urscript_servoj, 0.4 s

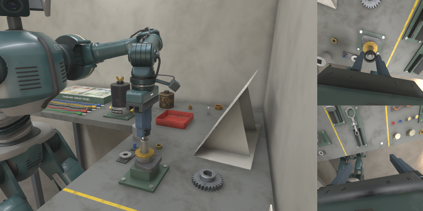R joints 3 123 19 109 -52 98 -153, 331 -368 348, 0 0 -100, 0 -100 0, 110. L joints 102 17 -99 91 102 -84 73, 450 20 154, -1 0 -100, 0 -100 0, 35. Torso joints 354. Base. Camera 709 -505 406, -36 88 -29, 93 38 -1
servoj([0.0530, 2.1391, 0.3392, 1.9019, -0.8999, 1.7088, -2.6777]) # right
rq_move(0) # right
servoj([1.7826, 0.2931, -1.7356, 1.5968, 1.7804, -1.4704, 1.2740]) # left
rq_move(175) # left
set_torso([0.354])
set_base([0.000, 0.000, 0.0000])

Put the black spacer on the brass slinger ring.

servoj([1.7401, 0.2942, -1.7590, 1.6089, 1.7369, -1.4321, 1.2863]) # left
rq_move(254) # left
set_base([0.000, 0.000, 0.0002])
